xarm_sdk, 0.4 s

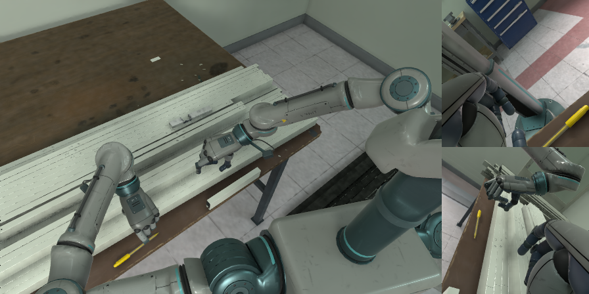R 421 151 156, -3 25 -97, -13 96 25, 36, tips 15 10 113, 15 85 114, 6 36 87, -8 32 79, -18 32 70. L 299 372 107, 0 0 -100, 92 38 0, 7, tips 17 -29 104, 18 -67 105, 6 -36 86, -9 -32 78, -18 -32 70. Camera -87 322 950, 58 -22 -78, -24 -97 9
right.set_servo_cartesian([421.5, 151.2, 155.9, 165.5, 0.2, -172.5])
right.set_gripper_position(327)
right.move_thumb(14.8, 9.8, 113.3)
right.move_index(15.2, 85.0, 113.6)
right.move_middle(6.1, 36.1, 86.6)
right.move_ring(-8.2, 31.7, 78.5)
right.move_little(-18.0, 32.0, 70.1)
left.set_servo_cartesian([298.6, 371.7, 107.3, 179.8, 0.0, 112.4])
left.set_gripper_position(68)
left.move_thumb(17.5, -28.9, 104.1)
left.move_index(17.8, -67.0, 105.3)
left.move_middle(5.8, -35.8, 86.1)
left.move_ring(-8.5, -31.6, 78.3)
left.move_little(-18.2, -32.3, 70.3)

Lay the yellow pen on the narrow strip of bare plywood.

finish()
